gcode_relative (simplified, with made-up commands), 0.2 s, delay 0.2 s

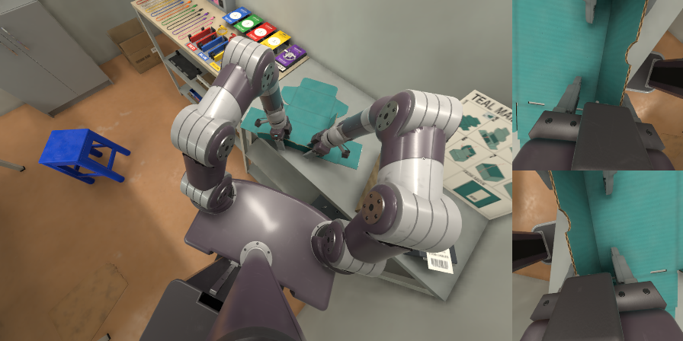R 420 -53 26, 1 35 -94, 100 -1 0, 49. L 421 63 23, 1 -35 -94, -100 0 -1, 58. Base. Camera -4 22 710, 33 14 -93, 39 -92 0

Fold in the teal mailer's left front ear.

T1 G91 G1 X-0.5 Y-1.0 Z-0.5 A0.0 B0.0 C-0.2 S0.3
T2 G91 G1 X1.9 Y26.3 Z4.1 A2.5 B1.9 C5.5 S94.0
